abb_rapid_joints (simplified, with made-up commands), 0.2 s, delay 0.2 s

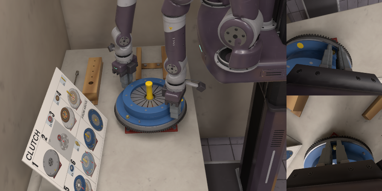R joints -18 49 36 81 0 14 -120, 420 -73 89, 0 0 -100, -67 -75 0, 16. L joints -26 5 94 82 3 -2 2, 237 105 88, 0 0 -100, 37 93 0, 16. Torso joints 861. Base. Camera 298 1097 1023, 4 -76 -65, -100 0 -6
T_ROB_R: MoveAbsJ [-18.0,48.7,36.3,81.4,-0.1,13.7,-120.2], v10, fine, tool0;
T_ROB_R: g_MoveTo 15.8;
T_ROB_L: MoveAbsJ [-25.7,5.2,93.9,82.4,2.8,-1.7,1.6], v10, fine, tool0;
T_ROB_L: g_MoveTo 15.8;
Set_torso [861.3];
Set_base [0.0,0.0,0.0];

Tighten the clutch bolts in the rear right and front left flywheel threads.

T_ROB_R: MoveAbsJ [-18.6,49.5,35.6,80.7,-0.9,14.5,-145.6], v20, fine, tool0;
T_ROB_L: MoveAbsJ [-25.2,4.5,94.8,81.6,-1.3,-1.1,-0.3], v20, fine, tool0;
T_ROB_L: g_MoveTo 0.0;
Set_base [0.0,-0.1,0.0];
